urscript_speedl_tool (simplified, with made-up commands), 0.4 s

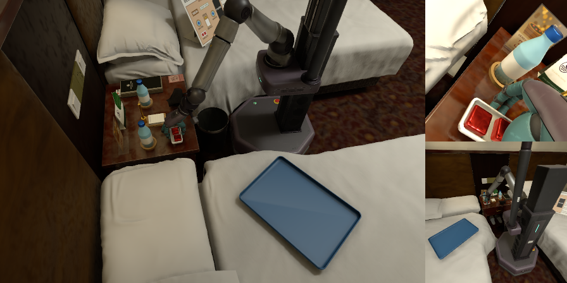R -182 953 749, 0 100 0, -98 0 -21, 47, tips 15 15 124, 24 76 126, 6 77 125, -10 42 56, -22 42 51. Base. Camera 1546, -1 80 59, 100 1 0

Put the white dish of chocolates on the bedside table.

speedl(in_tool([0.001, 0.000, 0.006, 0.00, 0.00, 0.01]), a=5)
rq_move(170)
set_thumb([0.000, 0.000, 0.000])
set_index([0.000, 0.000, 0.000])
set_middle([0.000, 0.000, 0.000])
set_ring([0.000, 0.000, 0.000])
set_little([0.000, 0.000, 0.000])
set_base([0.000, 0.000, 0.000])
